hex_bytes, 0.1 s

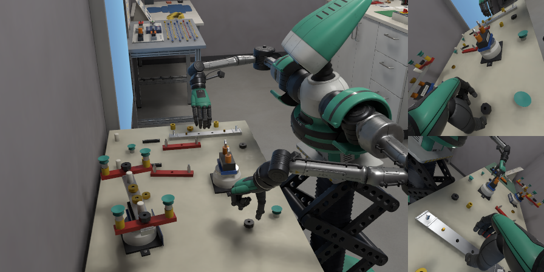R -12 721 1598, 1 100 0, 18 -1 -98, 51, tips 15 14 124, 21 80 125, 4 80 126, -12 80 122, -28 83 109. L 109 727 1000, 0 100 0, 71 0 -70, 31, tips 15 -15 125, 15 -78 126, 6 -43 74, -10 -40 66, -21 -39 60. Base. Camera 786, -1 44 90, 100 3 0

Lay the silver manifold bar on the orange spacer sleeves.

8037FC81D7F87F580077B800800800800800800800800800800800800800800800800800800800800800AE4800800800800800800800800800800800800800800800800800800
